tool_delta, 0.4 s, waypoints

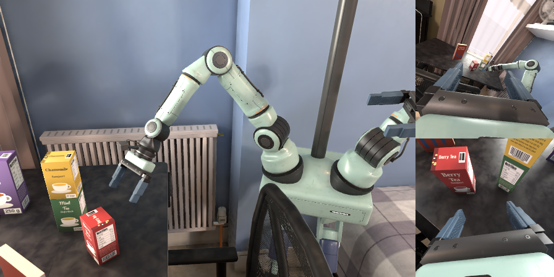R -267 623 851, -47 76 -45, -77 -9 64, 94. L 392 277 670, -100 7 1, -2 -33 94, 94. Camera 1530, 0 45 89, 100 -1 0

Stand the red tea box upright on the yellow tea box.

R555444530499522509500 L500500500500500500500
